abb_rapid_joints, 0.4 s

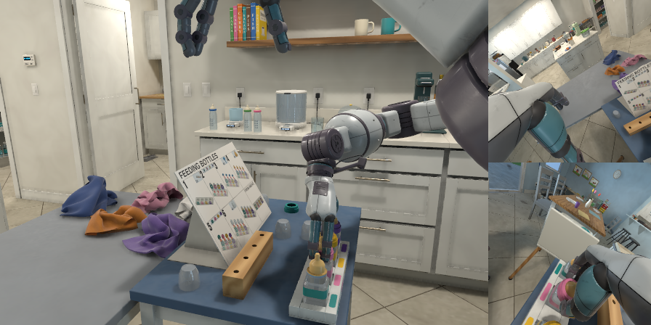R joints 95 48 -82 113 92 -56 -30, 592 -47 110, -1 -1 -100, 2 100 -1, 46, tips 21 23 153, 30 90 154, 6 90 154. L joints 121 46 -57 104 72 -104 49, 714 213 569, 0 0 -100, -100 0 0, 119, tips 22 14 152, 30 -130 154, 6 -130 154. Torso joints 464. Base. Camera 529 785 535, 29 -93 -25, -96 -29 -2
T_ROB_R: MoveAbsJ [94.6,48.0,-82.1,113.3,92.3,-56.3,-29.8], vmax, fine, tool0;
T_ROB_R: g_MoveTo 46.5;
T_ROB_R: Set_thumb [20.7,23.1,153.0];
T_ROB_R: Set_index [30.4,89.7,154.3];
T_ROB_R: Set_middle [5.6,90.2,154.0];
T_ROB_L: MoveAbsJ [121.2,46.4,-56.5,103.8,72.0,-104.3,49.1], vmax, fine, tool0;
T_ROB_L: g_MoveTo 119.0;
T_ROB_L: Set_thumb [21.6,13.5,151.9];
T_ROB_L: Set_index [29.9,-129.7,153.6];
T_ROB_L: Set_middle [5.8,-130.2,154.5];
Set_torso [464.1];
Set_base [0.0,0.0,0.0];

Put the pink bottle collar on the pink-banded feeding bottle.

T_ROB_R: MoveAbsJ [90.5,50.3,-80.4,123.1,59.8,-56.1,20.6], vmax, fine, tool0;
T_ROB_R: g_MoveTo 31.6;
T_ROB_R: Set_thumb [23.5,45.7,148.9];
T_ROB_R: Set_index [29.8,75.9,151.5];
T_ROB_R: Set_middle [6.0,83.3,152.3];
T_ROB_L: MoveAbsJ [121.1,46.3,-56.6,103.7,71.9,-104.2,49.1], vmax, fine, tool0;
Set_base [-0.1,0.1,0.0];
